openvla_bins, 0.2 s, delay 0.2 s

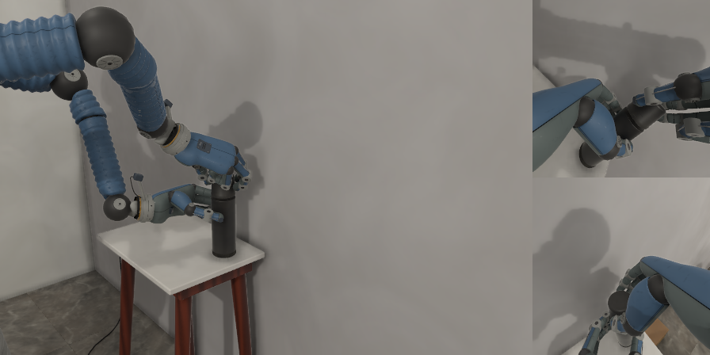R -132 7 1562, 7 59 80, 99 6 -13, 64, tips 26 30 198, 42 119 199, 10 121 199, -19 69 91. L -139 102 1604, 94 30 -17, -26 32 -91, 67, tips 26 -25 198, 37 -117 199, 7 -119 200, -22 -116 193. Camera 1441, 1 -95 -32

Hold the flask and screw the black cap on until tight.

127 128 128 127 156 135 82 128 128 128 128 128 128 128 128 128 128 128 128 128 128 128 128 112 123 86 128 128 128 128 128 128 128 128 128 128 128 128
